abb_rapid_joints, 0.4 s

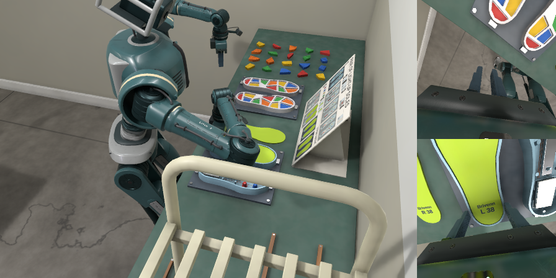R joints 73 33 -95 132 70 -89 121, 277 -83 892, 0 0 -100, -36 -93 0, 77. L joints 94 93 -96 129 88 -88 36, 308 380 973, 1 0 -100, 0 -100 0, 20. Torso joints 416. Base. Camera 191 -1176 1850, 2 76 -65, 100 -5 -2
T_ROB_R: MoveAbsJ [73.2,33.1,-94.6,132.0,70.5,-89.3,120.7], vmax, fine, tool0;
T_ROB_R: g_MoveTo 76.6;
T_ROB_L: MoveAbsJ [93.7,93.2,-95.6,129.1,88.4,-88.3,35.7], vmax, fine, tool0;
T_ROB_L: g_MoveTo 19.6;
Set_torso [415.5];
Set_base [0.0,0.0,0.0];

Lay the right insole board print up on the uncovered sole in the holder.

T_ROB_R: MoveAbsJ [76.1,23.4,-91.4,118.9,75.4,-90.1,119.0], vmax, fine, tool0;
T_ROB_L: MoveAbsJ [93.7,93.2,-95.7,129.1,88.4,-88.3,35.8], vmax, fine, tool0;
